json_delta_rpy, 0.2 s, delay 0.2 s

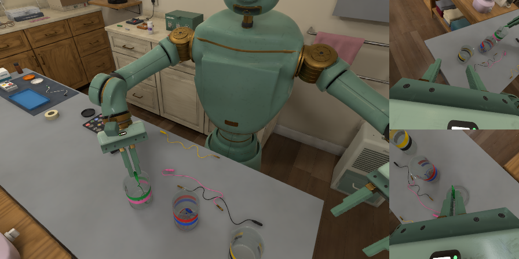R 625 -152 138, 32 38 -87, 74 -67 -2, 7. L 637 320 216, 47 -60 -64, -78 -62 1, 60. Camera 905 130 593, -70 -28 -65, -38 93 0

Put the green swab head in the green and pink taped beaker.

{"right": {"position": {"x": -0.5, "y": 0.9, "z": -14.0}, "rotation": {"roll": -0.7, "pitch": 0.8, "yaw": 0.1}, "grip": 0.15}}
